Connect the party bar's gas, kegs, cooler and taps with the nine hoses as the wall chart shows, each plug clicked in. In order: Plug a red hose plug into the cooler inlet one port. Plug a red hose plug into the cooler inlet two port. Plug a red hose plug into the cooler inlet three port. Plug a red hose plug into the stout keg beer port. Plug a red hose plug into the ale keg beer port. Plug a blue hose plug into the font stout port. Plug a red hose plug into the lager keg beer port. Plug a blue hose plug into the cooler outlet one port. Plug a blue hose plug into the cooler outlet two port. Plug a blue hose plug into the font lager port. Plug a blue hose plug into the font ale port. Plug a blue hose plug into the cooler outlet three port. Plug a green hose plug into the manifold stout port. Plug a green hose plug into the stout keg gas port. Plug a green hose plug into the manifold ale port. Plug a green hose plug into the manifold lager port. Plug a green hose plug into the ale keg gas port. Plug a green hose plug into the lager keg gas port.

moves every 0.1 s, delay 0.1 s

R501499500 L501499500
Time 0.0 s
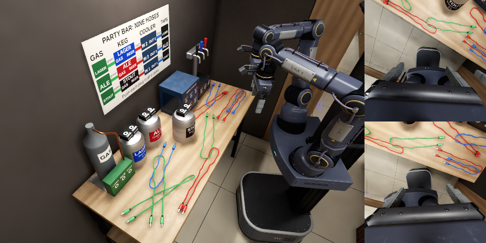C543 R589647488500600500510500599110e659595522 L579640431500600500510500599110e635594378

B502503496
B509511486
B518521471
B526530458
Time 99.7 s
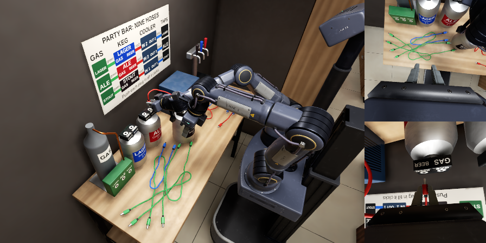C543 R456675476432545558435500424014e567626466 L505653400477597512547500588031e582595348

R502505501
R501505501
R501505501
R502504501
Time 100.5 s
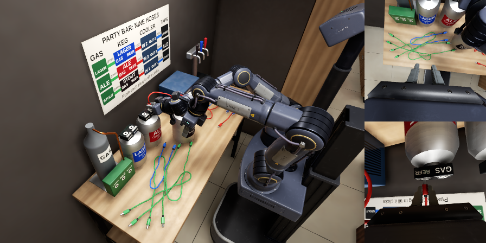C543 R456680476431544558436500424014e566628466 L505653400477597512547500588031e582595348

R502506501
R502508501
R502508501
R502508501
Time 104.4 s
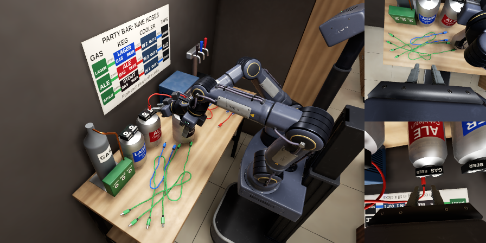C543 R468675465423544546448500414031e578614469 L505653400477597512547500588031e582595348

R524494475500481502500
R526495477500481502500
R528497479500481501500
R530499479500480499500
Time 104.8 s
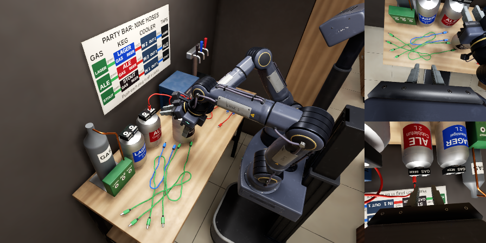C543 R476673456413542526471500404031e586608473 L505653400477597512547500588031e582595348

R531501482500481497500
R531502486501482495500
R531503488501481495500
R531504491502481495500
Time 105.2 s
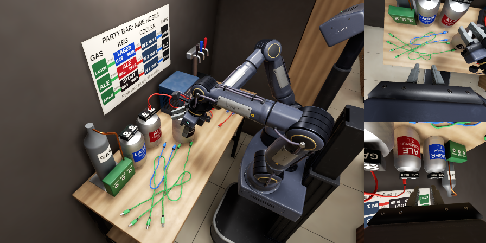C543 R489673448411545501499501400031e597602480 L505653400477597512547500588031e582595348

R531505494503482494500
R531504496504482494500
R531505499505481495500
R530506502505481495500
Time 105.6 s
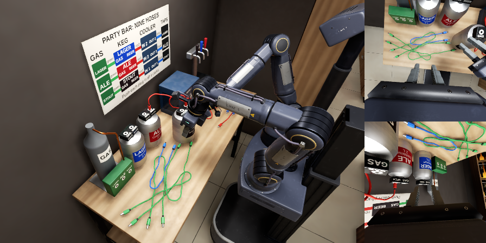C543 R503675445417552480527504404031e607599487 L505653400477597512547500588031e582595348

R530506504505482496500
R528506505506482496500
R527507507507482497500
R527506508507482497500
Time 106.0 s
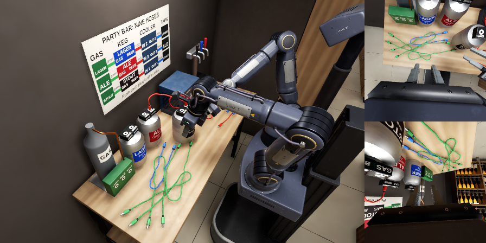C543 R515678446429560463552510415031e616598492 L505653400477597512547500588031e582595348

R527506510507482498500
R527507511507481498500
R526507512507481498500
R524506512508482499500
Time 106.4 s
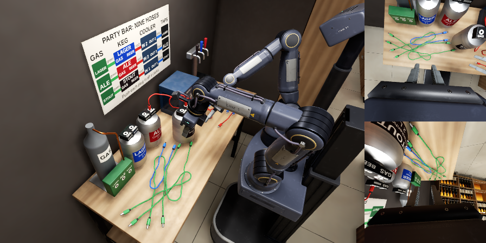C543 R528682451444567451576516437031e623598496 L505653400477597512547500588031e582595348

R523506513508483500500
R523506514508482500500
R523507515508482500500
R521506515507482501500
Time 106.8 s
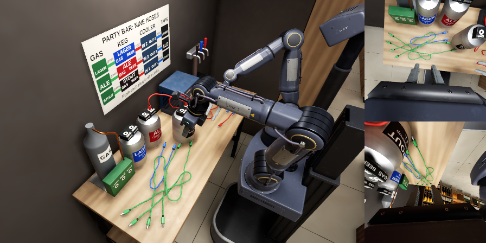C543 R536684456457572447588522458031e626598497 L505653400477597512547500588031e582595348

R521506516507482501500
R520506517508482501500
R520507517508482502500
R520506517507482502500
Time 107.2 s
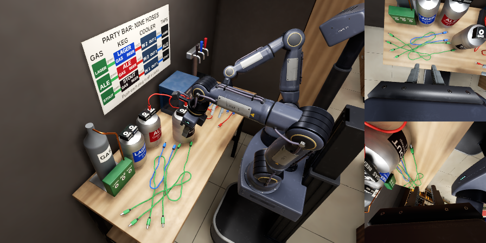C543 R545687463470578445595527485031e628599498 L505653400477597512547500588031e582595348

R519506518507482502500
R517506518508482503500
R517506518508482503500
R517506518507483503500
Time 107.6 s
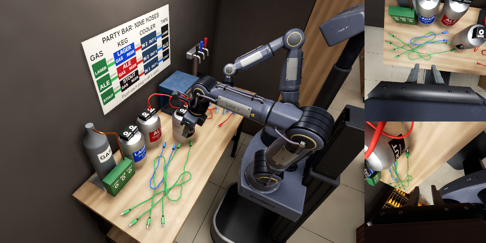C543 R553690472483584448593531518031e630599500 L505653400477597512547500588031e582595348

R511503511504490502500
R504501504
hold
hold
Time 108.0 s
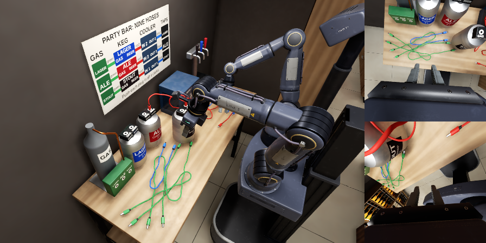C543 R557692476487586450590532531031e630599500 L505653400477597512547500588031e582595348

hold
R501499499
R500499498
hold
hold
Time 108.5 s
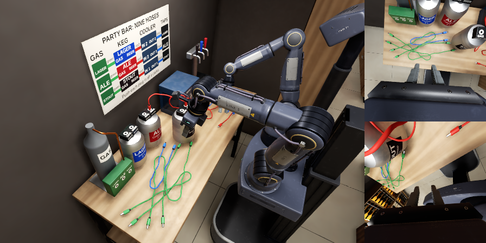C543 R556692476487586450590532531031e630599500 L505653400477597512547500588031e582595348

hold
R507502508503492502500
R514505516506485503500
R516506520507482504500
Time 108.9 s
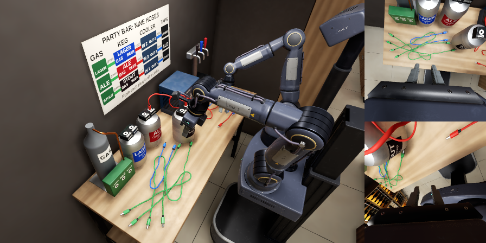C543 R559693479490587453585532542031e631599500 L505653400477597512547500588031e582595348

R515506520507482505500
R514506521507482505500
R514506520507483505500
R513506521507483505500
